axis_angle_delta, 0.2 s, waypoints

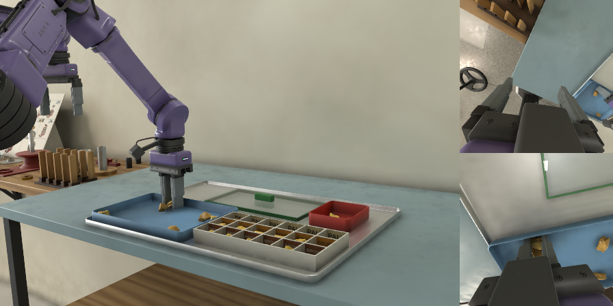R 506 -317 22, 0 0 -100, -35 -94 0, 22. L 586 38 230, 0 0 -100, 0 -100 0, 94. Base. Camera -494 -815 327, 93 33 -17, 33 -94 -3

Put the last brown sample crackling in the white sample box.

right position: -0.1 -0.1 1.4; gripper: 1.9
left position: 0.0 0.0 0.0
base: 0.0 0.0 0.0
